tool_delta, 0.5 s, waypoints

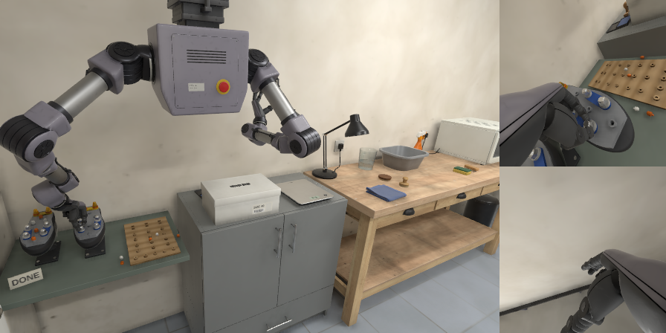R 103 149 1405, 64 -68 34, -73 -41 55, 96, tips 15 -12 123, 26 105 124, 5 106 125, -16 106 122, -40 102 103. L -648 625 975, -1 100 0, -1 0 -100, 3, tips 18 -33 124, 21 -59 125, 5 -43 68, -11 -40 60, -27 -38 54. Base. Camera 813, 1 34 94, 100 -3 0

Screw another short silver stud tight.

R500500501 L501500500500501502497t499473489i498526487m500499496r500499497l500498497 B500500500
